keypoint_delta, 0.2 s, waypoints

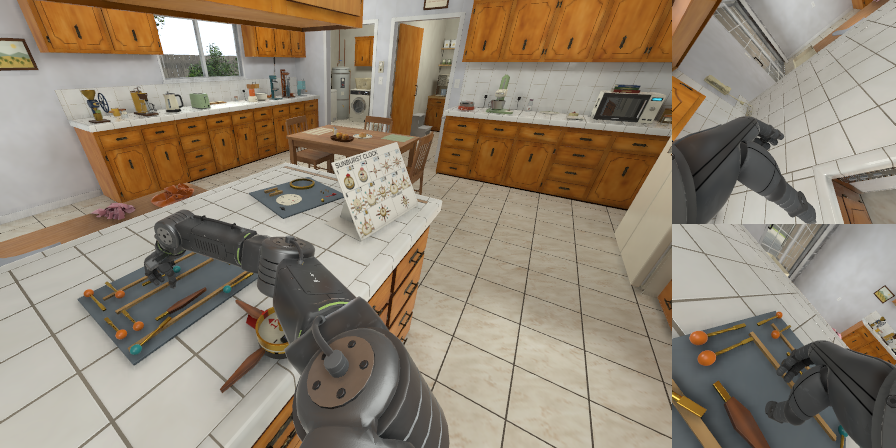R -441 494 554, 0 100 0, -93 0 37, 33, tips 12 16 104, 20 62 105, 5 62 105, -8 33 55, -18 33 50. L -482 182 -350, 0 100 0, 98 0 -22, 81, tips 13 10 103, 18 -89 104, 3 -90 105, -11 -90 102, -24 -88 86. Base. Head -77 30. Camera 572, 0 50 87, 100 0 0

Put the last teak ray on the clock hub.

R517518490503501500495499503t500500500i500500500r500500500l500500500 L500500500 B500500500 E501500
